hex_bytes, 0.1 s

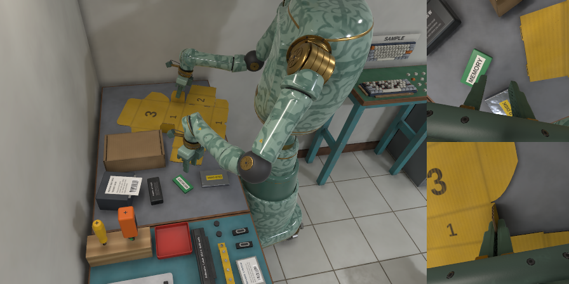R -116 943 1217, -25 96 -8, 13 11 99, 3. L -35 926 759, -6 100 -3, 57 6 82, 38. Base. Camera 990, 4 72 69, 100 -6 0

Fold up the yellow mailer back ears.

7F87D880C800800800F877F68E57E584A7E0732B54800800800
